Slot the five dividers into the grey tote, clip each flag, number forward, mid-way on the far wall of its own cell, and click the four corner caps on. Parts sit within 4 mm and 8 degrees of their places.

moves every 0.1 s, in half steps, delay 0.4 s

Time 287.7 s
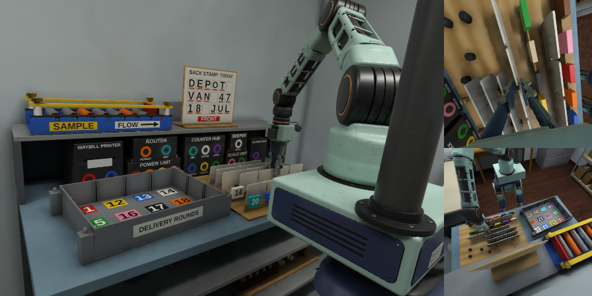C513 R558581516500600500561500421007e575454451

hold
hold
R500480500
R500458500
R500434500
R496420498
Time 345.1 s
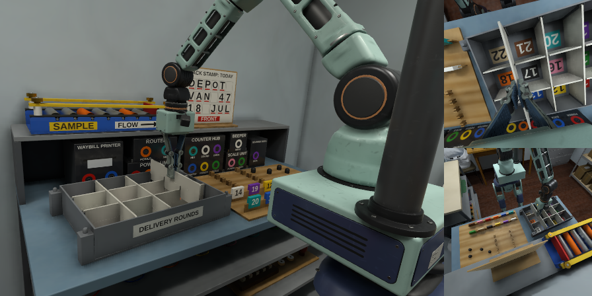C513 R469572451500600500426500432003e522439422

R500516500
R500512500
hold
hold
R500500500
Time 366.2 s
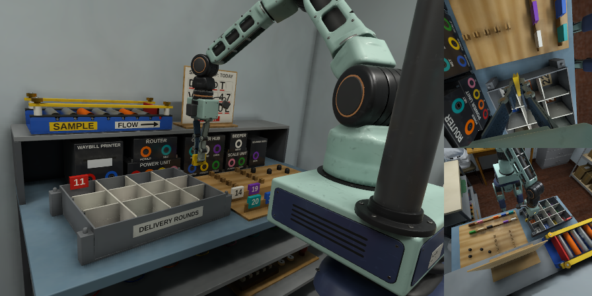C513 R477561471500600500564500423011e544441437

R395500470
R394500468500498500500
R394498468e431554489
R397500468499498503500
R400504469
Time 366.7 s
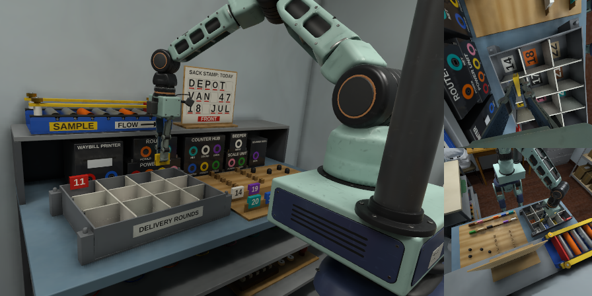C513 R448561463501600499566499425011e525451436

R417518474501498502500
R444534483
R472540494
R491534501
R498516501
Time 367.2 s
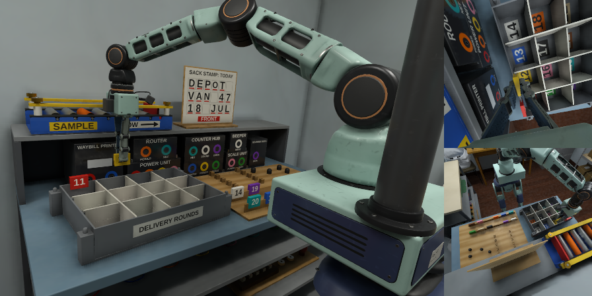C513 R423564455501600499567499426011e505468431

R500504500
hold
hold
hold
R501504497
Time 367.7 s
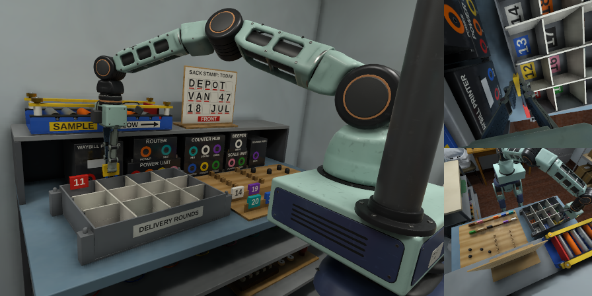C513 R421570454500600499567499426011e501474430

R500508496
R501512497
R502514499
R500516500501498502500
R500516500
R500520500500500500500
R500528500
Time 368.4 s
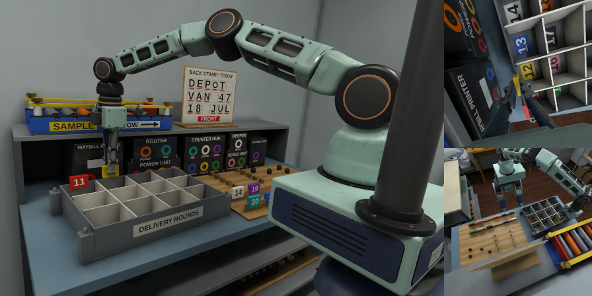C513 R421572454500600499567499426011e501474430

R500532500
R500532500
R500532500
R500534500
R500536500
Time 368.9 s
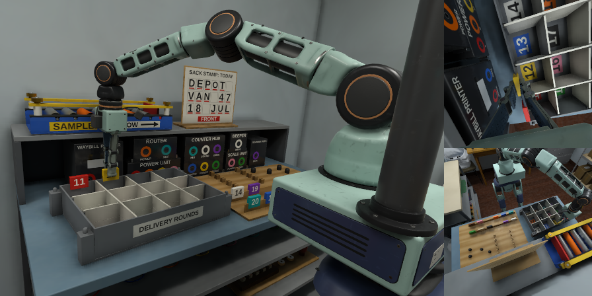C513 R421574454499600500567500426011e501476430

hold
hold
R500520500
R500506500499500498516
R500504500
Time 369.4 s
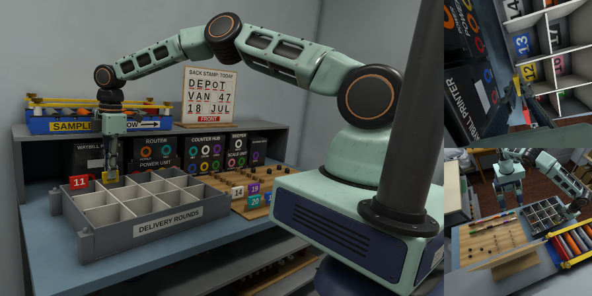C513 R421575454499600500567501426011e500477430

R500502500
hold
hold
R500500500
hold
hold
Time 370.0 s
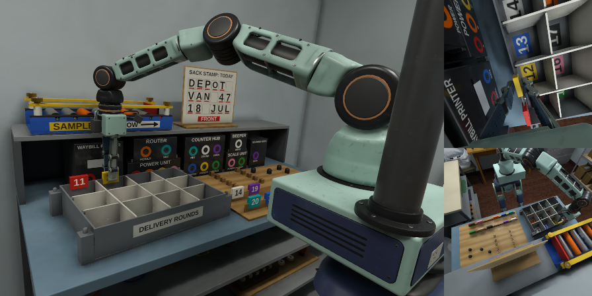C513 R421576454500600500567500426027e501476430

R500480500
R504460500
R525450503
R549454507
R577470510500502500500
R596490510
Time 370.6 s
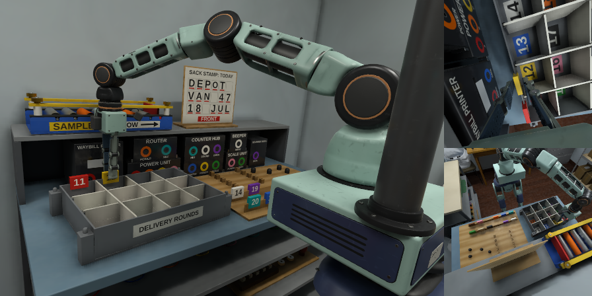C513 R422570454500600500567500426027e502473430

R606500511499502498500e576440523
R605502509499502498500
R605502509499502498500
R604500510499502498500
R606500511499502498500
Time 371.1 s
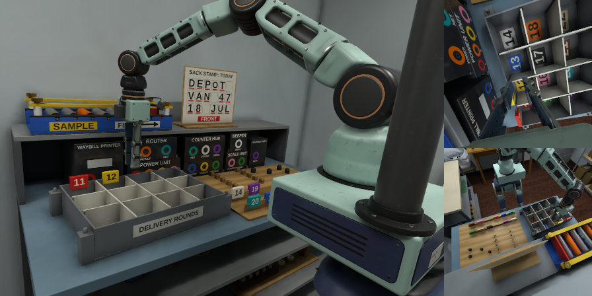C513 R442565456499600500566501425027e519454434

R604500510499502498503
R604500510499502498500
R605502512499502498500
R604502510499502498500
R604500510499502498500
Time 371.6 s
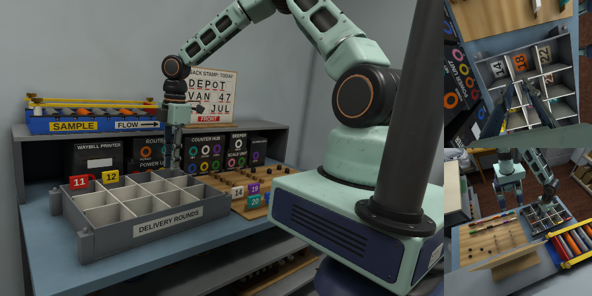C513 R471565459499600500565501424029e538441434

R604500510499502498500
R604500510499502498500
R604500510499502498500
R604500510499502498500
R604500510501502497500
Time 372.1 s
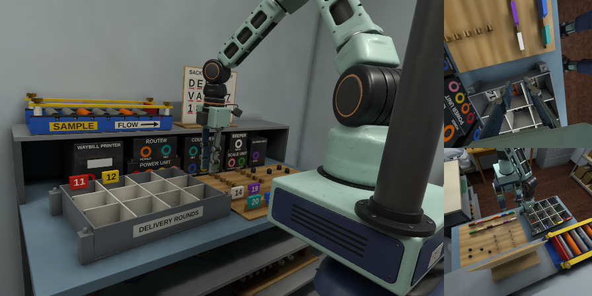C513 R500565461499600500564501423030e555432430

R604502510501504497500e555488482
R601508509
R596518510499502498503
R571536507
R547552503
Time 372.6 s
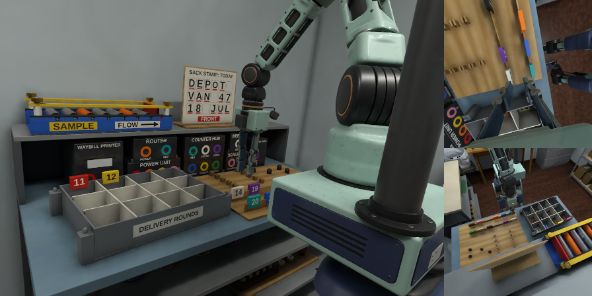C513 R529565464500600500562500421030e570427425

R524548504
R508534502
R500518500
hold
hold
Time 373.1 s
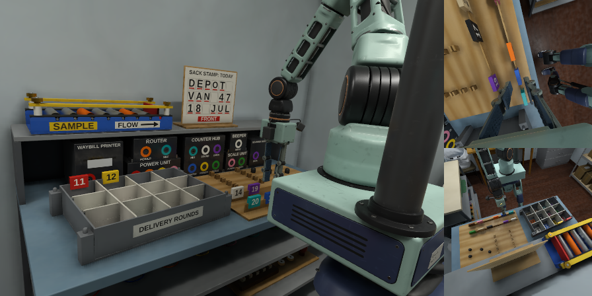C513 R546575466500600499561500421033e578431429

hold
hold
R501510502500500500497
R501522502500500500496
R500528500
R500528500
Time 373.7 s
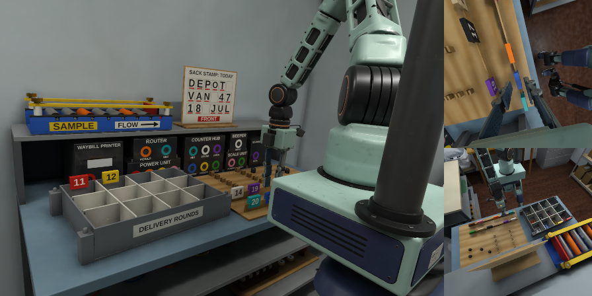C513 R546577466500600500561500421033e576432431

R498524501
R500520500
hold
R500502500501500502497
R500500500500500500497
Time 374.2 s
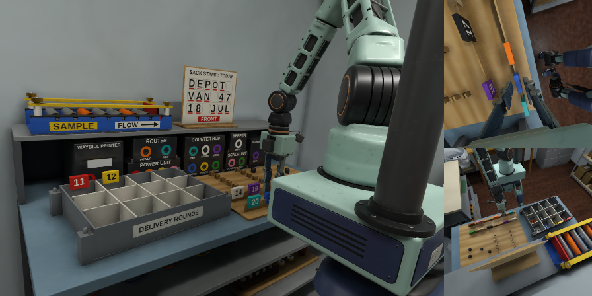C513 R546583466500600499561499421029e574436436

hold
hold
hold
R502500499500500500474
hold
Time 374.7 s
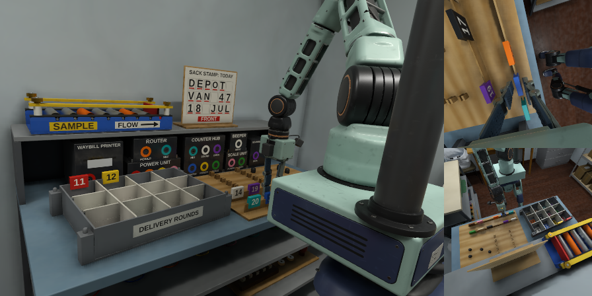C513 R546585466500600500561500421026e574437437

hold
hold
hold
hold
hold
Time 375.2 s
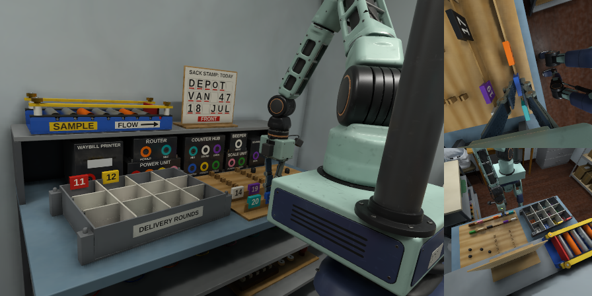C513 R546585466500600500561500421012e574437437

hold
R498480501
R498458501
R498434501
R494418499
R470416498
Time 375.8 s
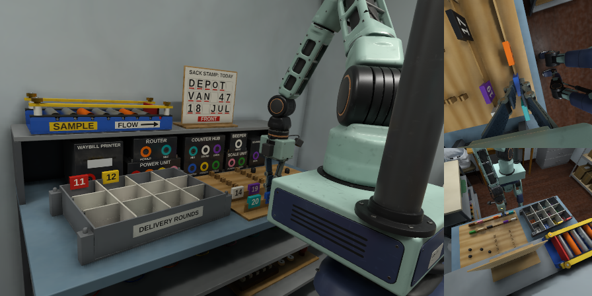C513 R546584466500600499561499421011e574436435

R441426500
R414454503498498501500
R398482503
R393498504500498500500
R391500503501496502500
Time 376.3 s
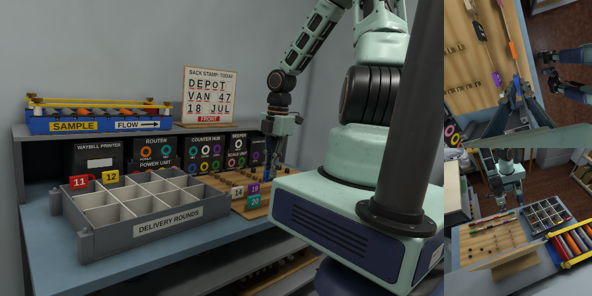C513 R540563466500600500561500421011e576426422

R391500503
R393500504501498502500
R391500503
R391500503500498500500
R392500502500496500500
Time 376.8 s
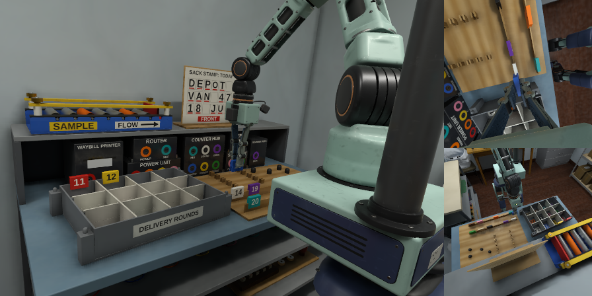C513 R508561467500600500563500422011e562430429

R395500503499496503500
R393500504
R391500503501498502500
R392500502
R392500502501496502500
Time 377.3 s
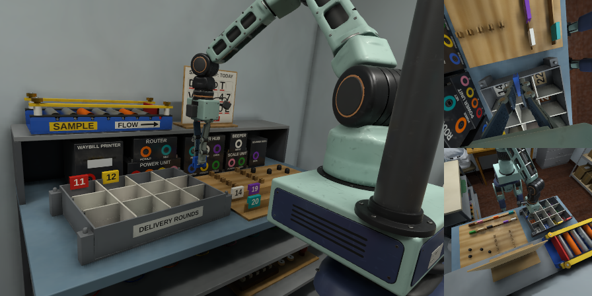C513 R481561468501600499565499424011e545440436

R393500504
R398502503501498502500
R416518502
R440534503
R469538503502498503500
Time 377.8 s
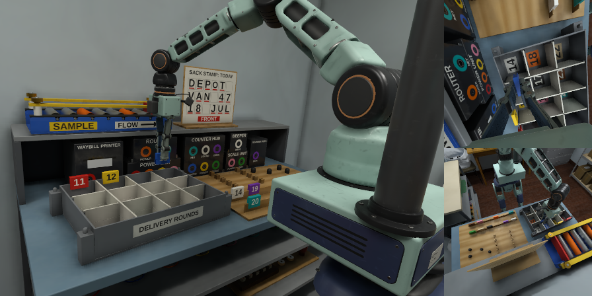C513 R451561469501600499567499426011e525454439

R491532501e496520509
R501518502
hold
hold
hold
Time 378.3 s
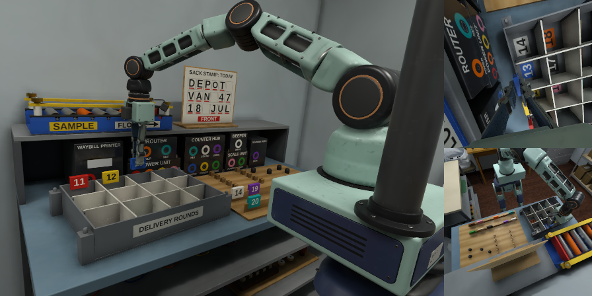C513 R437569469500600500568500426011e514467438

hold
R501504497499502498500
R501508497
R501512497
R500512500
R500514500
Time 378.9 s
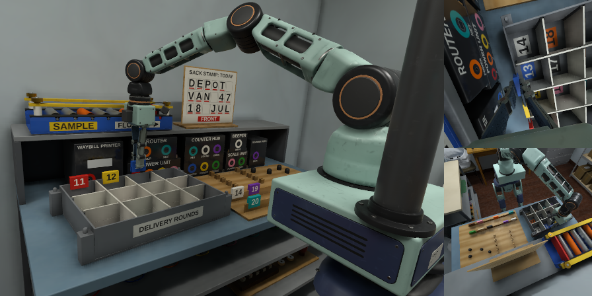C513 R437570469500600499567500426011e514468439

R500516500
R500518500
R500526500
R502530499
R502532499
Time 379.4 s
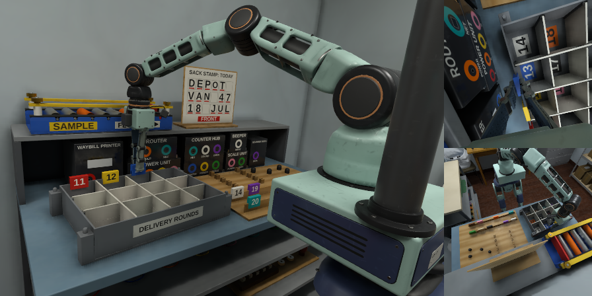C513 R437573469500600500567500426011e513469439

R502532499
R502532499
hold
hold
R502534499
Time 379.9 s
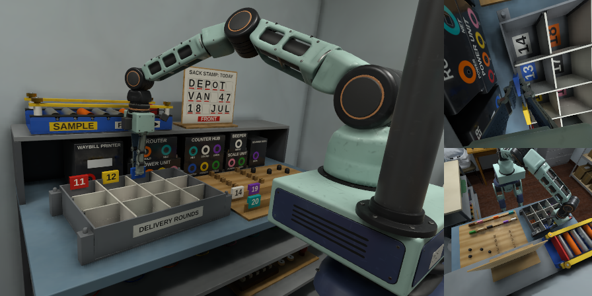C513 R437575469500600500567500426011e512471439

hold
hold
R502518499
R502506499497500499516
R502502499
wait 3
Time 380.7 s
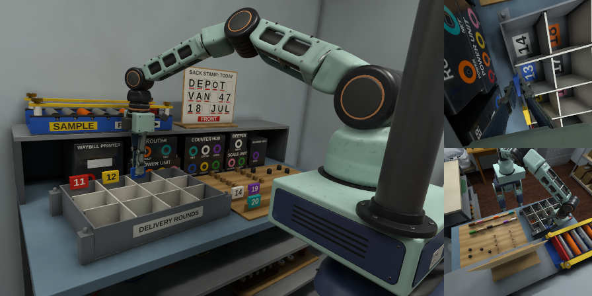C513 R437576469500600499567499426019e513471439

hold
R500480500
R504460500
R526450500
R552454500500502500500
R580472503
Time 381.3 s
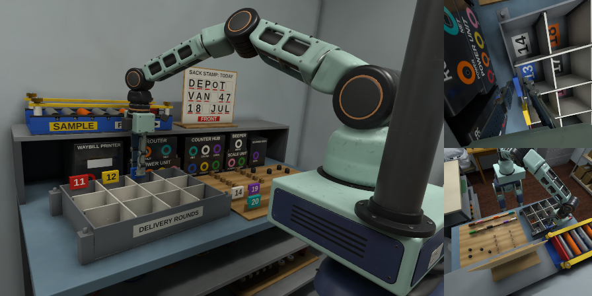C513 R437574469500600499567499426027e513469439

R599492503500504500503
R608502502
R608500502499502498500
R608500502499502498500
R606500503499504498500e569460496
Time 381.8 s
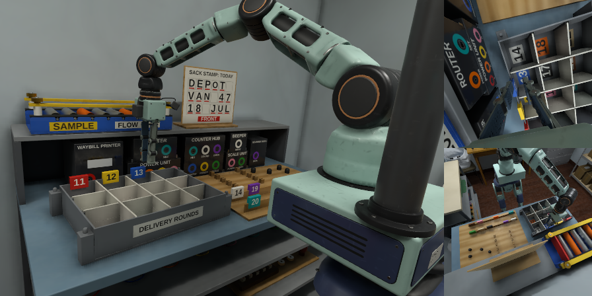C513 R451565469499600499566500425027e527454440

R605500502e567466493
R606502503499502498500e563466488
R605500502501504497500e561468485
R605500502501504497503e558470482
R605508502499502498500
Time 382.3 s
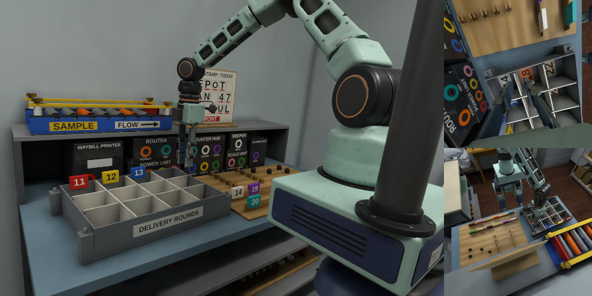C513 R481565470499600500564500423030e547441438

R599518503499502498500
R575536502499502498500
R546550501
R524550501
R507536500
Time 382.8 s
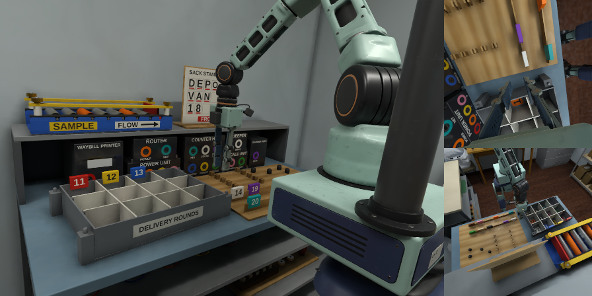C513 R510566470500600500562500421033e563433433

R502518499
R500506500
hold
hold
hold
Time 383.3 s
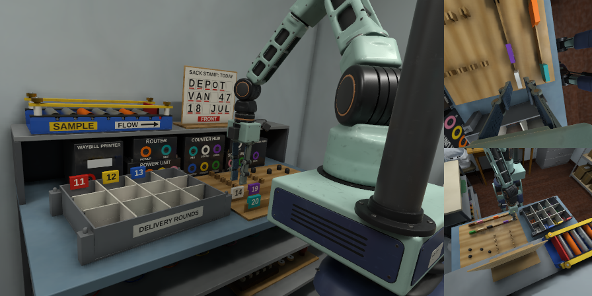C513 R519577470500600500561500421033e563437438

R500512500
R502524499500500500496
R500528500
R500528500500500500496
R501524502
R500520500
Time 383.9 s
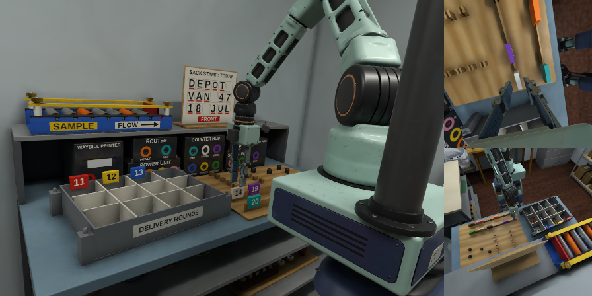C513 R520579470500600500561500421033e562439439

R500512500
hold
hold
hold
R500500500501500502473
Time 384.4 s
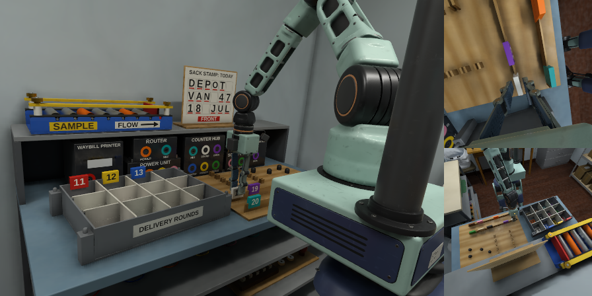C513 R520586470500600499561499421028e560442442

hold
R500500500500500500500
hold
hold
hold
hold
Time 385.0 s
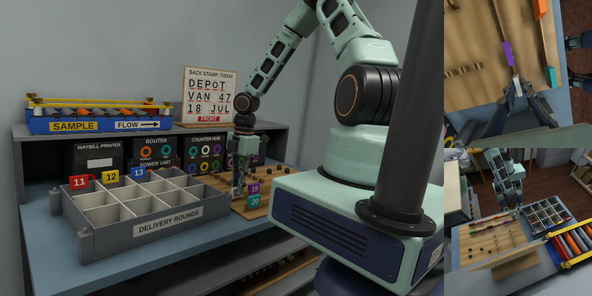C513 R520586470500600500561500421012e560442442

hold
R500480500
R500460500
R500438500
R496426500
R479418504
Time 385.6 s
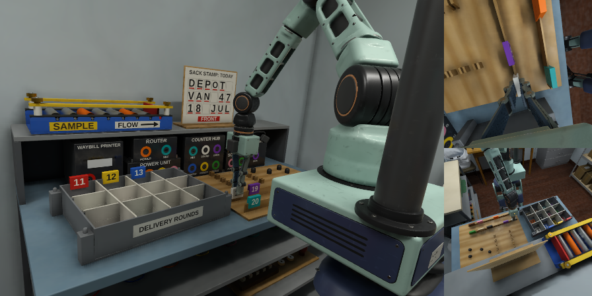C513 R519584470500600500561500421011e561441441

R456422509
R429448515497498499500
R409478518497496499500
R400494521500496500500
R397498521501496502500
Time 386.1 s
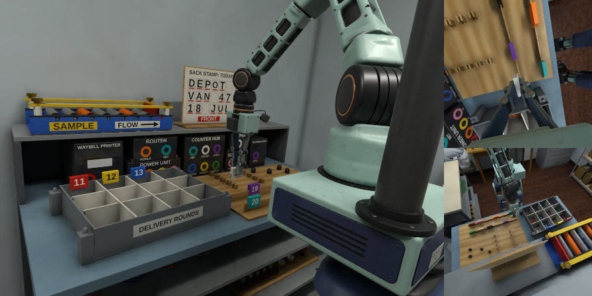C513 R515564471500600500561500421011e564432432

R399500520501496502500
R398502522501496502500
R398502522
R400500521501496502500
R401498520
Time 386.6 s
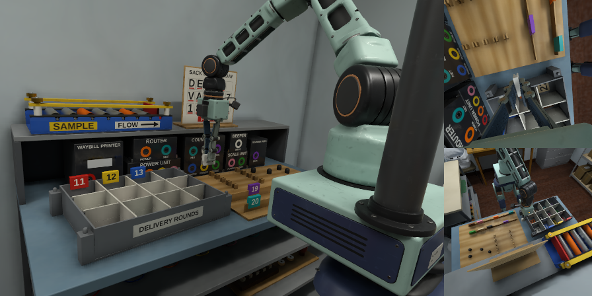C513 R488561477500600499564499423011e550441439

R405502518501496502500
R424520515
R451536512
R478538507
R494530502
